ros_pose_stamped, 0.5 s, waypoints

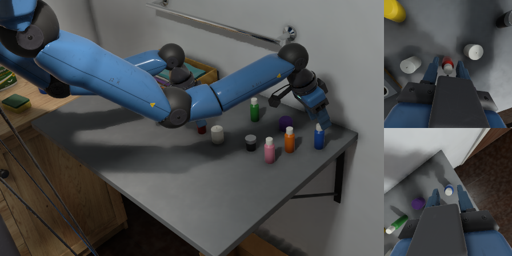R 652 -529 97, 33 -18 -93, -48 -88 0, 45. L 532 -195 54, 19 -17 -97, -67 -74 0, 45. Base. Camera -323 -1035 846, 57 59 -57, 65 -75 -12
right_pose: {position: {x: 0.6520, y: -0.5286, z: 0.0970}, orientation: {x: 0.951, y: -0.244, z: 0.184, w: 0.049}}
right_gripper: {position: 0.0450}
left_pose: {position: {x: 0.5318, y: -0.1949, z: 0.0541}, orientation: {x: 0.926, y: -0.356, z: 0.121, w: 0.047}}
left_gripper: {position: 0.0449}
base: {forward: 0.0000, left: 0.0000, turn_left: 0.000}

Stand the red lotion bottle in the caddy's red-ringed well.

right_pose: {position: {x: 0.6518, y: -0.5285, z: 0.0973}, orientation: {x: 0.951, y: -0.244, z: 0.184, w: 0.049}}
left_pose: {position: {x: 0.5306, y: -0.1947, z: 0.0453}, orientation: {x: 0.925, y: -0.356, z: 0.121, w: 0.047}}
left_gripper: {position: 0.0299}
base: {forward: 0.0001, left: 0.0002, turn_left: 0.000}
